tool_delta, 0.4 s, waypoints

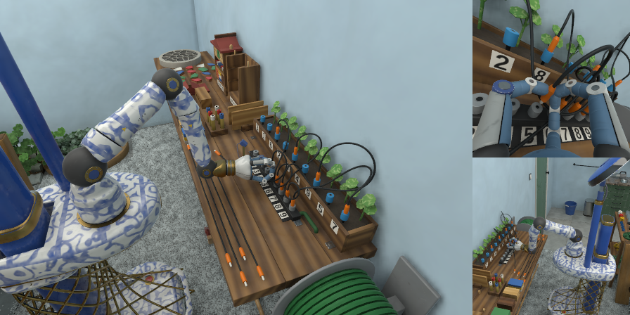R 121 667 811, 100 5 7, 7 -2 -100, 7, tips 0 -13 130, 8 9 130, -4 9 130. Base. Camera 750, -2 61 79, 100 3 0

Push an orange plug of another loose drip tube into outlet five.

R493501500500497505507t500521484i476482471m520482472 B500500500
